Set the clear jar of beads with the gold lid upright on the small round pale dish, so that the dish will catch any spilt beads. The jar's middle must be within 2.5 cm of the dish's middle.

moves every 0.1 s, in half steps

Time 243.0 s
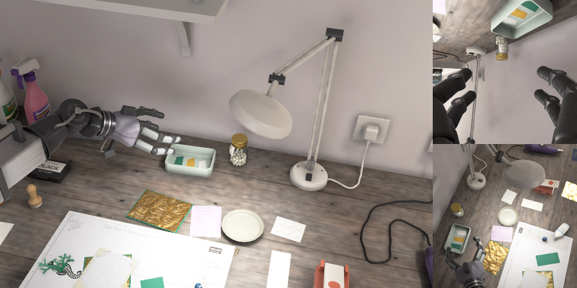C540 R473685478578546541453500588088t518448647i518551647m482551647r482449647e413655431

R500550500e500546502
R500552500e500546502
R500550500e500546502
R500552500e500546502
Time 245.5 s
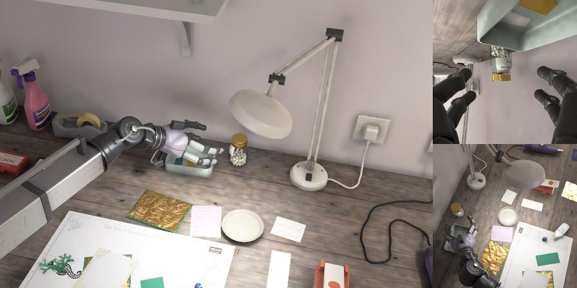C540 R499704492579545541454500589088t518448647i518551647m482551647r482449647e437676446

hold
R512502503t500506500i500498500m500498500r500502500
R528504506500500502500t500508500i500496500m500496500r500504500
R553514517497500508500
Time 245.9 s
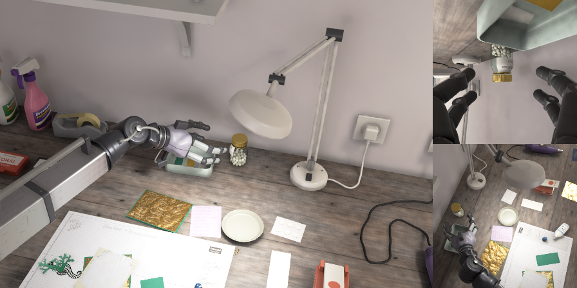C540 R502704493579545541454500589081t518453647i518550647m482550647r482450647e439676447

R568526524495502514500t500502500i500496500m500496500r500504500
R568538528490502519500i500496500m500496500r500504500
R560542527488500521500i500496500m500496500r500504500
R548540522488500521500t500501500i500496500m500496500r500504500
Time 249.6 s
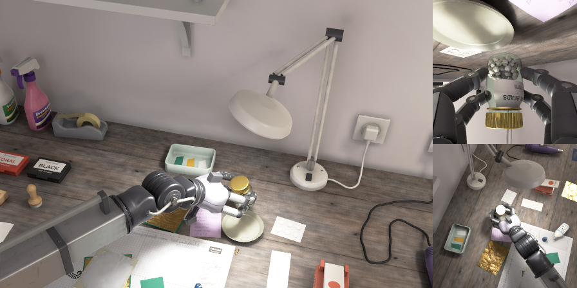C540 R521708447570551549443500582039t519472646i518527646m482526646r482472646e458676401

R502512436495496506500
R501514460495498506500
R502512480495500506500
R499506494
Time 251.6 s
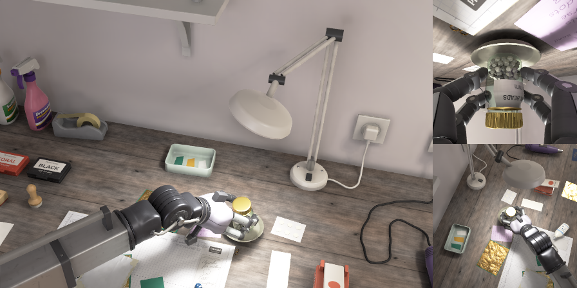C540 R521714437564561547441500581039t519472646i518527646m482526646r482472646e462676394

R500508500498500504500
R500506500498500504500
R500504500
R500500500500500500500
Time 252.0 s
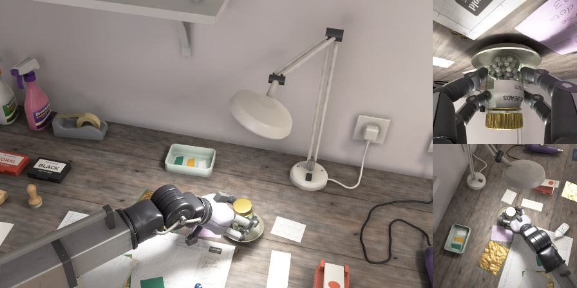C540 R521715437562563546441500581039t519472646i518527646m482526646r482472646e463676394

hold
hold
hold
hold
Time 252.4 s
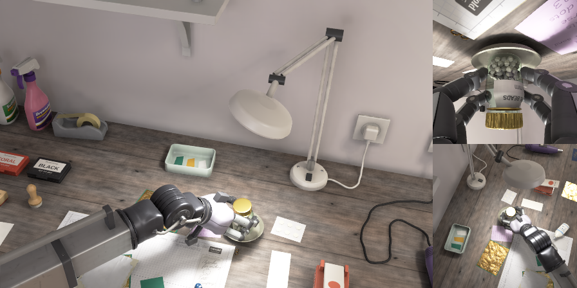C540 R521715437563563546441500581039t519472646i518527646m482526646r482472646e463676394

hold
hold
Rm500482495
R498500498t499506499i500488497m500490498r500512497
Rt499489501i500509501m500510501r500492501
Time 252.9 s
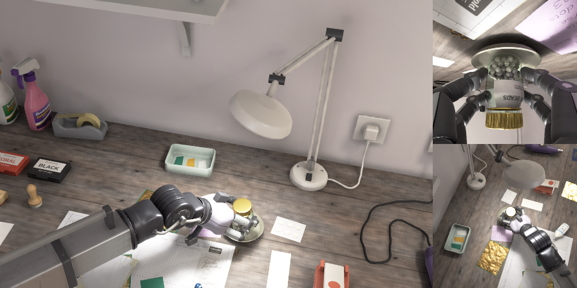C540 R521715437563563546441500581040t519472646i518527646m482527646r482472646e462676394

Rt500474501i500526501m500527501r500474501
Rt500472500i500530500m500530500r500471500
R498498500
R494496495500500498500t500493499i500510499m500510499
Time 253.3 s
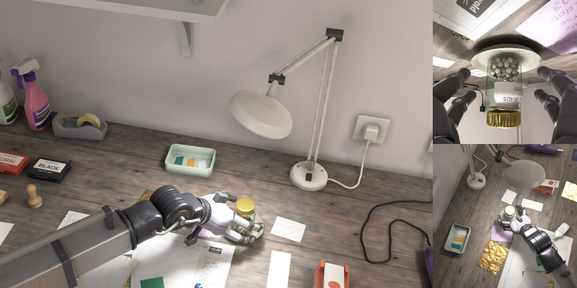C540 R521715437563563546441500581094t519444647i518554647m482554647r482446647e462676394

R489494491502500496500t500499500
R479490486504500496500m500501500r500499500
R472488479505500494500
R458482470505500490500
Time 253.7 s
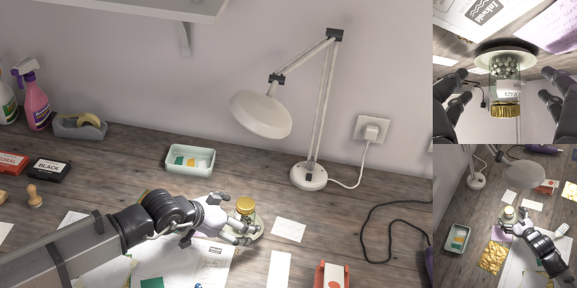C540 R517713434564560548441500581098t519443647i518557647m482557647r482443647e457676390

R449478461507500489500
R442476457509500489500
R440474455509500489500
R447476461509500489500
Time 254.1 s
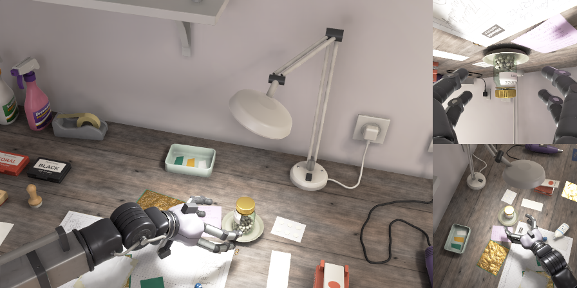C540 R506708426569552551441500581098t519443647i518557647m482557647r482443647e443676380

R455480466507500491500
R468486475505500494500
R479492484502500496500
R491496493
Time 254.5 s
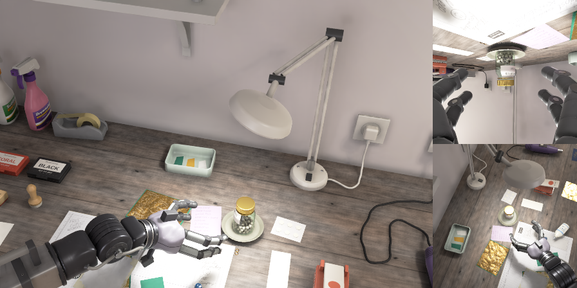C540 R499705421571547552441500581098t519443647i518557647m482557647r482443647e434676374

hold
hold
hold
hold
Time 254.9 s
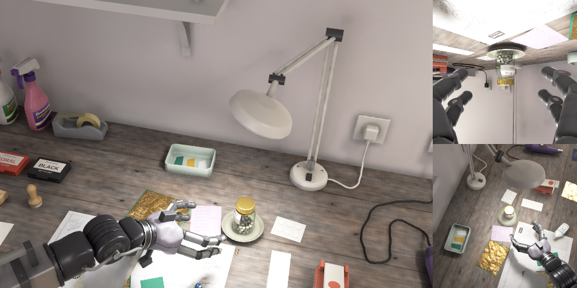C540 R498704420572546552441500581098t519443647i518557647m482557647r482443647e434676373

hold
hold
hold
hold
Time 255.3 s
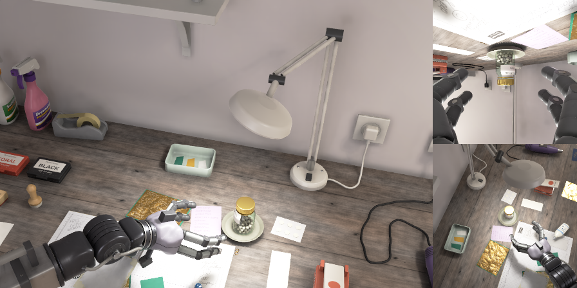C540 R498704420572546552441500581098t519443647i518557647m482557647r482443647e434676373

done
